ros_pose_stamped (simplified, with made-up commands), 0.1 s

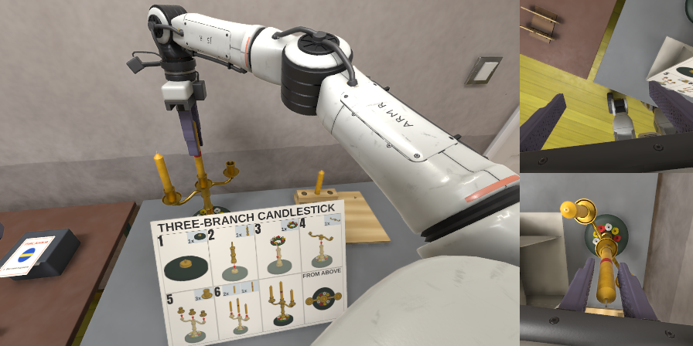R 626 -222 315, 0 0 -100, 80 -60 0, 36. L 470 170 384, 0 0 -100, 0 -100 0, 128. Base. Head -38 37. Camera 139 -53 594, 63 -49 -60, -61 -79 0
right_pose: {position: {x: 0.6265, y: -0.2221, z: 0.3150}, orientation: {x: 0.896, y: 0.445, z: 0.000, w: 0.000}}
right_gripper: {position: 0.0360}
left_pose: {position: {x: 0.4701, y: 0.1701, z: 0.3842}, orientation: {x: 1.000, y: 0.000, z: 0.001, w: 0.000}}
left_gripper: {position: 0.1280}
base: {forward: 0.0000, left: 0.0000, turn_left: 0.000}
head: {pan: -0.661, tilt: 0.644}

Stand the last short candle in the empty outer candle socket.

right_pose: {position: {x: 0.6211, y: -0.2306, z: 0.3170}, orientation: {x: 0.896, y: 0.444, z: 0.000, w: 0.000}}
left_pose: {position: {x: 0.4700, y: 0.1701, z: 0.3837}, orientation: {x: 1.000, y: 0.000, z: 0.000, w: 0.000}}
base: {forward: 0.0001, left: -0.0001, turn_left: 0.000}
head: {pan: -0.658, tilt: 0.644}
